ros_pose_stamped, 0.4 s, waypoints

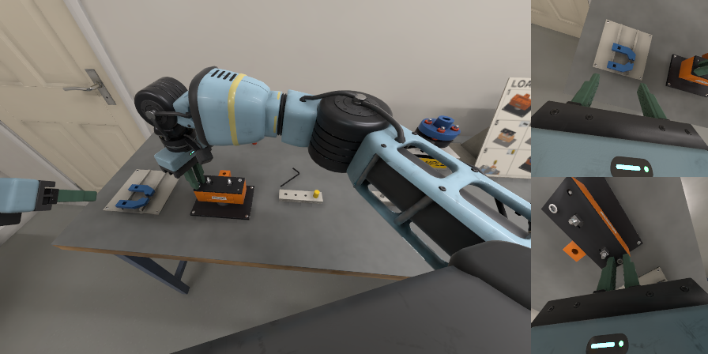R 537 81 97, 0 1 -100, -75 66 1, 14. L 497 313 158, 57 -15 -81, -26 -97 -1, 66. Base. Head -14 47. Camera 193 -19 446, 66 -16 -73, -24 -97 0
right_pose: {position: {x: 0.5370, y: 0.0813, z: 0.0967}, orientation: {x: 0.412, y: -0.911, z: -0.004, w: 0.000}}
right_gripper: {position: 0.0136}
left_pose: {position: {x: 0.4972, y: 0.3134, z: 0.1585}, orientation: {x: 0.942, y: -0.125, z: 0.308, w: 0.038}}
left_gripper: {position: 0.0662}
base: {forward: 0.0000, left: 0.0000, turn_left: 0.000}
head: {pan: -0.240, tilt: 0.820}

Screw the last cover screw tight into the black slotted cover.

right_pose: {position: {x: 0.5360, y: 0.0819, z: 0.0958}, orientation: {x: 0.410, y: -0.912, z: -0.004, w: 0.000}}
right_gripper: {position: 0.0000}
left_pose: {position: {x: 0.4972, y: 0.3133, z: 0.1581}, orientation: {x: 0.942, y: -0.125, z: 0.308, w: 0.038}}
base: {forward: -0.0006, left: 0.0005, turn_left: 0.000}
head: {pan: -0.224, tilt: 0.809}
